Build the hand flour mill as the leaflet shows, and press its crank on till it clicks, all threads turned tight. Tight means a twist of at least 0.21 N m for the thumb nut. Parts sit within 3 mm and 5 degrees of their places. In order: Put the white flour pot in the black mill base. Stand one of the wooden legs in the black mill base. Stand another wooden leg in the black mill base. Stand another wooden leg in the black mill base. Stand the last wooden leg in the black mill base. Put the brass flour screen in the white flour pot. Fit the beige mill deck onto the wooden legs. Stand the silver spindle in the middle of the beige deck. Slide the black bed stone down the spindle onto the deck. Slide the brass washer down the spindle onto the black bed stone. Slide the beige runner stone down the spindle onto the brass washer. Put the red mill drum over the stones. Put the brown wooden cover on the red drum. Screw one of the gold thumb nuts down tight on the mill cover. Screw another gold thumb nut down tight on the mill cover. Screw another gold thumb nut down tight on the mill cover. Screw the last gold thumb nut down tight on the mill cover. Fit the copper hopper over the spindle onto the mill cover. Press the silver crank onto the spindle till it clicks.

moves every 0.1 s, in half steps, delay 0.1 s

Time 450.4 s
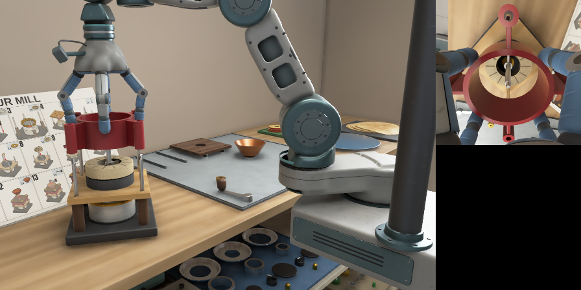C515 R438541454500600500478500597112t500435657i566500657m500566657r435500657e509484448

R502502500
R502506498
R502508500
R502508500500500500500
R500508500
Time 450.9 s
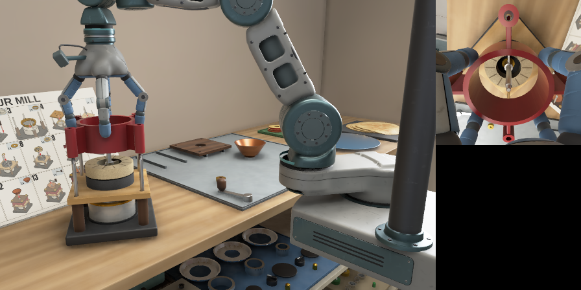C515 R438543454500600500477500597112t500435657i566500657m500566657r435500657e510483447

R500508500
R502508500
R502506500
R502506500
R502508500
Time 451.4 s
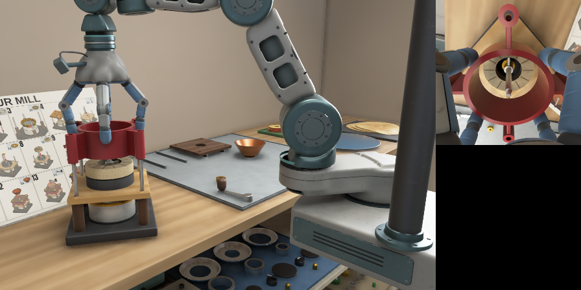C515 R438546454500600500478500597112t500435657i566500657m500566657r435500657e510483447

R502504500
hold
R500496502
hold
hold
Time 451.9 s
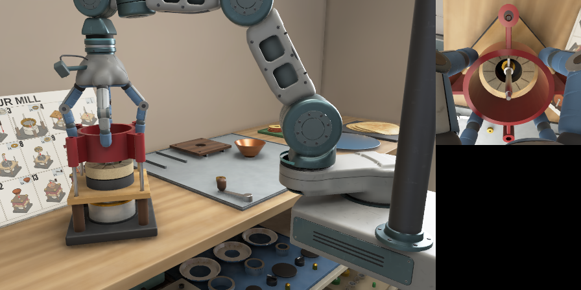C515 R438548454500600500478500597112t500435657i566500657m500566657r435500657e510483447

R502506500
R502524498
R502536498
R500540500
R500540500
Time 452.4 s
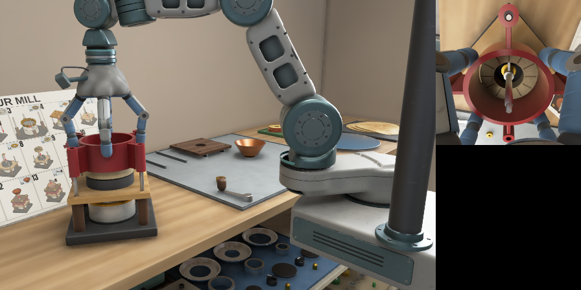C515 R438554454500600500478500597112t500435657i566500657m500566657r435500657e510483447

R502540500
R502532500
R502520500
R502510500
hold
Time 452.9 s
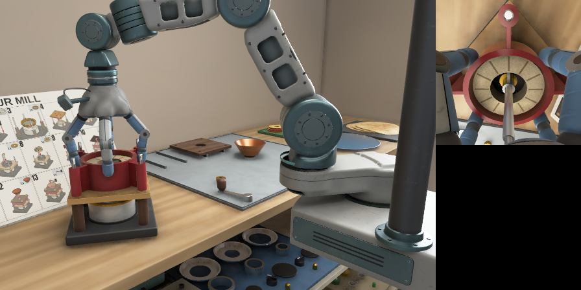C515 R438563454500600500478500597112t500435657i566500657m500566657r435500657e509484447

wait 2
R500500500t500513499i482500499m500481499r518500499
Rt500504500i494500500m500494500r506500500
Rt500499500i501500500m500501500r499500500
Rt500497500i503500500m500503500r497500500
Rt500495500i505500500m500505500r495500500
Rt500489500i510500500m500510500r490500500
Rt500492500i508500500m500507500r492500500
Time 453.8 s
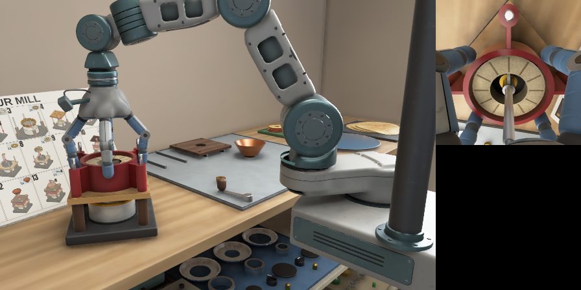C515 R438563454500600500478500597121t500430657i570500657m500570657r430500657e509484447

Rt500496500i504500500r495500500
Rr499500500
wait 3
R500476500
R502450502
R507426513
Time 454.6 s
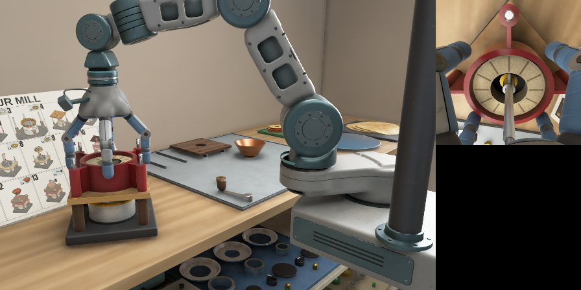C515 R438562454500600500478500597133t500424657i576500657m500576657r424500657e509484447

R514418527500498500500t500495500i505500500m500505500r495500500
R528442556500494500500t500483500i517500500m500517500r483500500
R540476581500490500500
R548506594500488500500t500490500
R548522594500488498500
